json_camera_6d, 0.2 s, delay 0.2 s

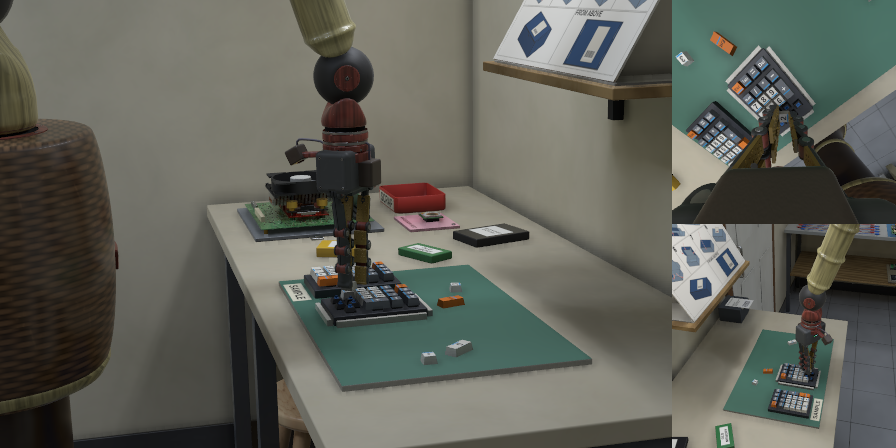R 19 68 1531, 3 97 22, -45 21 -87, 15. Base. Camera 483, -3 -97 -23
{"arm": {"position": [0.019, 0.068, 1.531], "rotation": [0.893, 0.073, -0.444, -0.449, 0.212, -0.868], "gripper": 0.015}, "base": [0.000, 0.000, 0.000]}

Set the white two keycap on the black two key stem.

{"arm": {"position": [0.019, 0.066, 1.538], "rotation": [0.431, 0.194, -0.881, -0.902, 0.122, -0.414], "gripper": 0.013}, "base": [0.000, 0.000, 0.000]}
